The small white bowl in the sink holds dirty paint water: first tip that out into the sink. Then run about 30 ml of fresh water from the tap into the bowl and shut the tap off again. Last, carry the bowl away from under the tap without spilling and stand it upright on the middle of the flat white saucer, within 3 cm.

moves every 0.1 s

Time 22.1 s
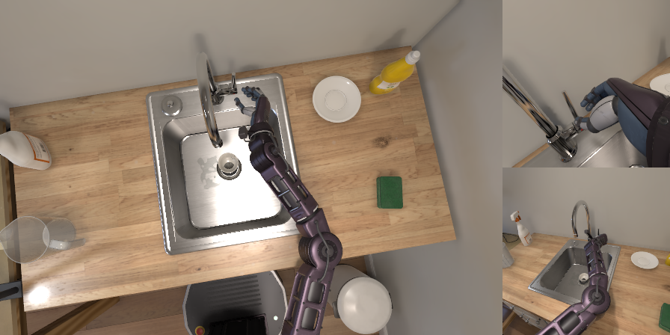C584 R494715323432545558563495577020t513523604i517556605m503556605r489556603l476558592e541704222

R489487526504507510500
R487496521502504506500
R487500516501503503500
R489502510
R492502506
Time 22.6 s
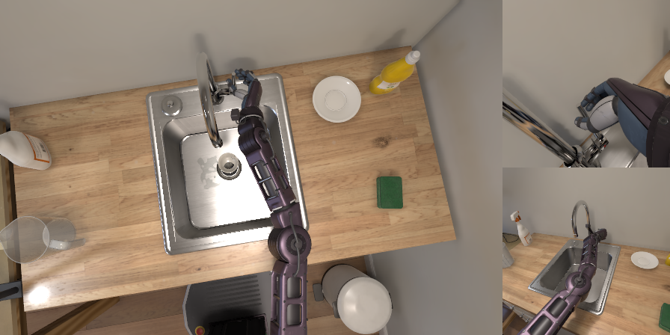C584 R489711335433535566570500571020t513523604i517556605m503556605r489556603l476558592e522702226

hold
hold
hold
hold
hold
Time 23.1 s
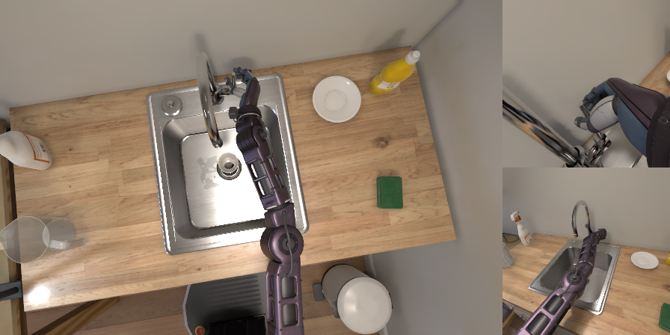C584 R488712336433535566570500571020t513523604i517556605m503556605r489556603l476558592e519701226

hold
hold
hold
R496499497
R493499495
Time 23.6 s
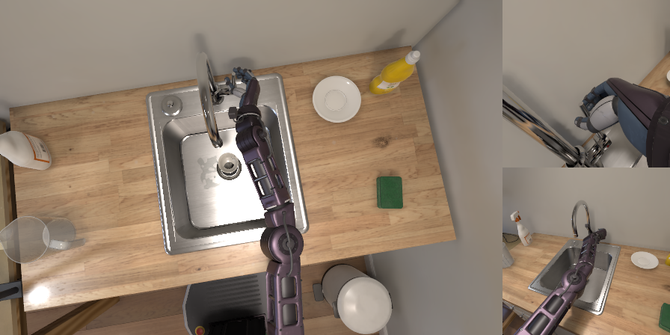C584 R488712336433535566570500571020t513523604i517556605m503556605r489556603l476558592e519701226

R494499492
R498499490
R500499490m500499500r500499499
R500499491r500498499
R499498493i500498499m500496499r500498499
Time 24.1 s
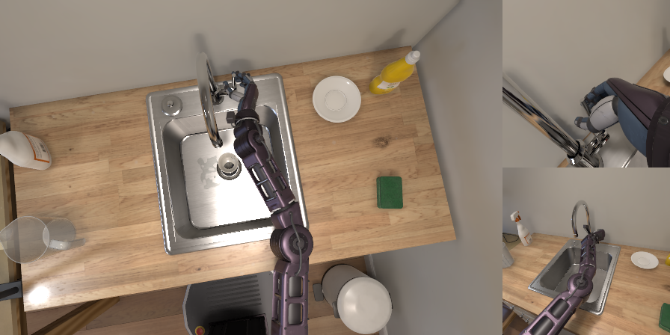C584 R487712333433535566570500571022t513523604i517557606m503559606r489557602l476558592e525703225

Rm500495498r500498499
Ri501498499m500494498r500498499
Ri501498500m500493498
Rr501498500
Ri500498500m500493498
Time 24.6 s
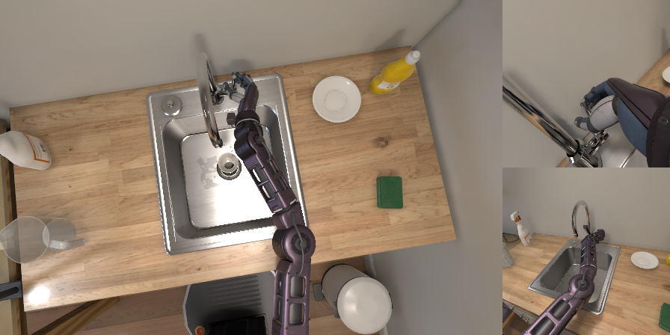C584 R487712333433535566570500571021t513523604i518556605m503558606r489556602l476558592e526704225

Rm501492497
R498499497
hold
Ri499498500m500492497r500499500
Rm500491497
